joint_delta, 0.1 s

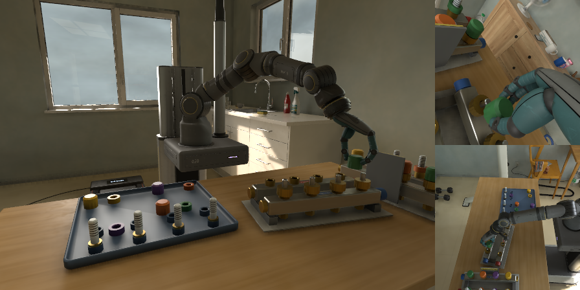R joints -47 51 -47 69 51 40 -25, 627 223 142, -1 0 -100, 95 31 -1, 27, tips 13 19 104, 20 58 105, 5 58 105. Torso joints 574. Base. Camera 1050 -328 307, -90 39 -21, 39 92 0

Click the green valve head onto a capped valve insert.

R515546503429500512535485t501517495i499491498m500491497 B500500500
